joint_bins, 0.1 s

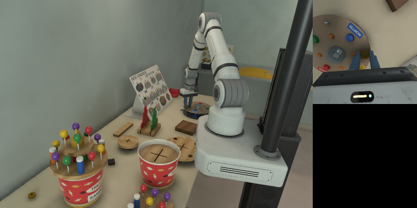R joints 70 47 105 0 29 164, 238 -497 66, 0 0 -100, 82 58 0, 24. Torso joints 541. Base. Camera 196 877 642, 17 -91 -39, -98 -20 4

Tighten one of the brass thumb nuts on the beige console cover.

128 128 128 128 128 129 0 128 128 128 128
